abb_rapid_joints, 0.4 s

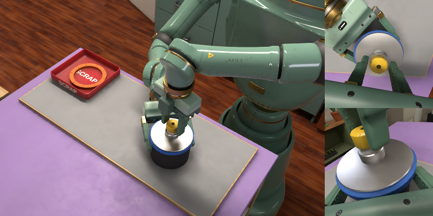R joints 31 23 -31 109 -141 51 -32, 556 -32 54, 57 76 -31, 80 -60 1, 103. L joints 117 -2 -110 61 145 -97 84, 556 -31 134, 0 -1 -100, 7 100 -1, 42. Torso joints 275. Base. Camera 1065 325 847, -54 -42 -73, -66 75 6
T_ROB_R: MoveAbsJ [31.5,23.1,-31.5,109.0,-141.5,50.6,-32.0], vmax, fine, tool0;
T_ROB_R: g_MoveTo 103.5;
T_ROB_L: MoveAbsJ [116.9,-2.4,-109.6,60.9,144.7,-97.1,83.9], vmax, fine, tool0;
T_ROB_L: g_MoveTo 41.8;
Set_torso [274.9];
Set_base [0.0,0.0,0.0];

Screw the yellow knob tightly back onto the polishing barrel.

T_ROB_R: MoveAbsJ [31.6,23.2,-31.6,109.2,-141.8,51.0,-31.8], vmax, fine, tool0;
T_ROB_R: g_MoveTo 93.5;
T_ROB_L: MoveAbsJ [117.8,-2.7,-111.2,61.0,145.7,-95.8,131.2], vmax, fine, tool0;
T_ROB_L: g_MoveTo 1.8;
Set_base [0.1,-0.1,0.0];
